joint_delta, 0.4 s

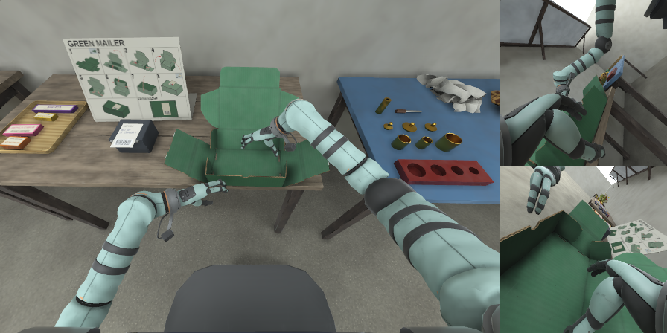R joints 55 24 -35 77 91 -84 -9, 548 -33 832, -3 2 -100, 29 96 1, 81, tips 13 -21 97, 18 100 98, 3 100 99. L joints -1 23 -10 121 92 -61 -38, 379 101 825, 28 -52 -81, -38 71 -59, 55, tips 13 -6 105, 18 -73 105, 3 -73 105. Torso joints 228. Base. Head 0 48. Camera 144 1 1339, 56 0 -83, 0 -100 0

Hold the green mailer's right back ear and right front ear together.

R622543512345776287474499t500512507i500480507m500481506 L500500500499500500499501t500500500i500500500m500500500 B500500500
